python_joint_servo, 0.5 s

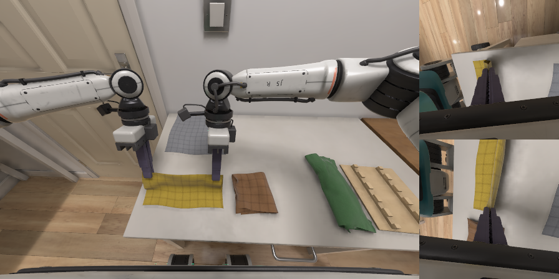R joints 99 15 -102 92 -61 85 -16, 353 -19 867, -36 1 -93, 93 -3 -36, 2. L joints 92 43 -94 104 109 -98 -31, 361 190 867, -36 1 -93, 93 -4 -36, 2. Torso joints 292. Base. Head 0 48. Camera 149 0 1259, 67 0 -74, 0 -100 0
right.servo_j([1.724, 0.262, -1.784, 1.601, -1.063, 1.488, -0.277])
right.gripper.move(0.002)
left.servo_j([1.601, 0.751, -1.634, 1.811, 1.902, -1.716, -0.535])
left.gripper.move(0.002)
torso.move(0.292)
base.move(0.000, 0.000, 0.000)
head.move(0.002, 0.839)

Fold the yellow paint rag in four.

right.servo_j([1.638, 0.204, -1.804, 1.387, -1.048, 1.546, -0.421])
right.gripper.move(0.000)
left.servo_j([1.558, 0.655, -1.684, 1.603, 1.905, -1.726, -0.653])
left.gripper.move(0.000)
